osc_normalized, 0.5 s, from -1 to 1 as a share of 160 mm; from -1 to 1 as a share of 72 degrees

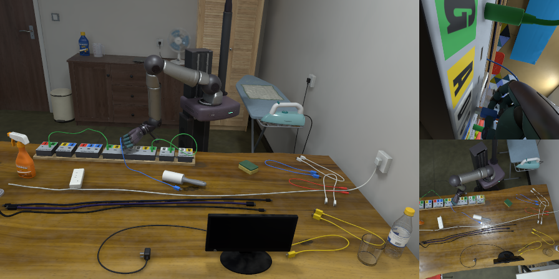R -8 -505 828, -36 -82 -46, 90 -43 6, 2, tips 15 34 106, 19 58 109, 6 45 63, -10 43 56, -22 42 51. Base. Camera 1530 -936 1647, -76 49 -43, 51 85 7

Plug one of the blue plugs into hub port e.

[-0.002, 0.002, -0.019, 0.000, 0.000, 0.000, 1.00, 0.000, 0.000, 0.000, 0.000, 0.000, 0.000, 0.000, 0.000, 0.000, 0.000, 0.000, 0.000, 0.000, 0.000, 0.000, 0.000, 0.000, 0.000]
